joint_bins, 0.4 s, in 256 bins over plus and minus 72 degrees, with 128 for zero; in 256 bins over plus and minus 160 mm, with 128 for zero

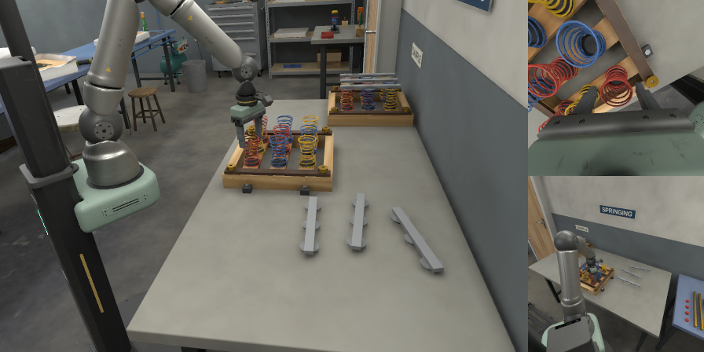R joints 12 19 -12 121 7 41 50, 428 -166 135, 1 0 -100, -98 -18 -1, 70. Torso joints 489. Base. Camera -252 -1086 628, 54 69 -48, 76 -64 -6

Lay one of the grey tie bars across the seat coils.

135 129 122 114 129 142 130 163 128 128 128 128
